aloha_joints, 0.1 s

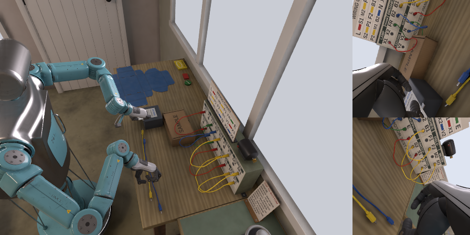R joints 60 45 -64 119 19 -106 55, 498 -276 885, -4 -42 -91, 99 -14 2, 13, tips 18 28 107, 18 67 108, 6 44 74. L joints 86 23 -95 105 33 -94 67, 537 116 884, 8 41 -91, -99 15 -2, 13, tips 18 -28 106, 18 -67 107, 6 -44 74. Torso joints 271. Base. Camera 450 -742 1800, 22 65 -73, 96 -29 3
[1.507, 0.409, -1.655, 1.825, 0.576, -1.642, 1.161, 0.13, 0.018, -0.028, 0.106, 0.018, -0.067, 0.107, 0.006, -0.044, 0.074, 1.039, 0.778, -1.109, 2.076, 0.336, -1.847, 0.961, 0.13, 0.018, 0.028, 0.107, 0.018, 0.067, 0.108, 0.006, 0.044, 0.074, 0.271, 0.000, 0.000, 0.000]

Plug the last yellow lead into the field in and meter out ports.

[1.429, 0.394, -1.696, 1.764, 0.493, -1.582, 1.187, 0.14, 0.018, -0.027, 0.106, 0.018, -0.067, 0.107, 0.006, -0.044, 0.073, 0.961, 0.765, -1.157, 2.020, 0.240, -1.763, 1.004, 0.13, 0.018, 0.028, 0.107, 0.018, 0.067, 0.108, 0.006, 0.044, 0.073, 0.271, 0.000, 0.000, 0.000]
